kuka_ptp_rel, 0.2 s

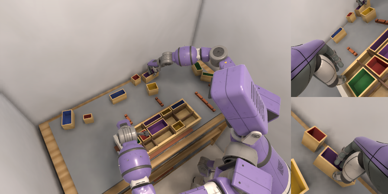R joints 132 49 -122 71 77 -43 49, 668 -376 86, -1 0 -100, 96 -28 -1, 17, tips 15 31 124, 24 63 125, 6 63 126, -10 40 67. L joints 130 51 -96 98 95 -54 3, 569 140 185, 0 0 -100, -71 71 0, 20, tips 14 -29 124, 21 -66 126, 4 -62 126, -10 -40 66. Torso joints 391. Base. Camera 299 485 1104, 26 -52 -81, -90 -44 0

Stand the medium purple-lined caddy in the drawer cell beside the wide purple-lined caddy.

R: PTP_REL {A1 -1.07, A2 -0.21, A3 0.08, A4 -0.36, A5 -0.63, A6 0.78, A7 0.57}
R: GRIP(16.8)
L: GRIP(19.3)
